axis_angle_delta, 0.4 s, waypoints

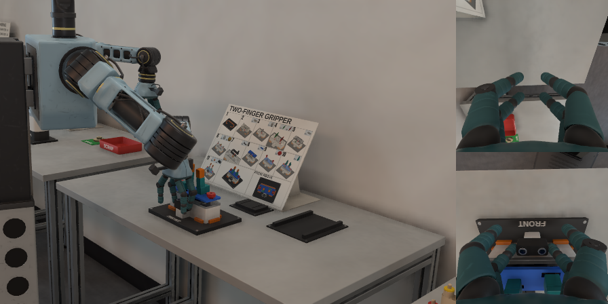R 327 -153 879, 1 0 -100, -30 95 0, 92, tips 18 -54 131, 19 54 131, -19 33 133, -19 -33 133. L 363 299 1033, -7 0 -100, -95 -30 6, 25, tips 18 21 131, 19 -21 131, -19 -20 131, -19 21 131. Base. Camera -195 -1597 1422, 41 88 -25, 91 -42 4

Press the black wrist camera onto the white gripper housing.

right position: 0.0 0.0 -0.2; rotation: -0.35 0.94 -0.03 0.4; gripper: 9.4; thumb: 0.0 -0.1 0.0; index: 0.0 0.2 0.0; middle: 0.0 1.2 0.1; ring: 0.0 -1.2 0.1
left position: 0.0 0.0 0.0; rotation: 0.98 -0.17 -0.03 0.1; gripper: 2.6; index: 0.0 0.0 0.0; middle: 0.0 0.0 0.0; ring: 0.0 0.0 0.0
base: 0.0 0.0 0.0
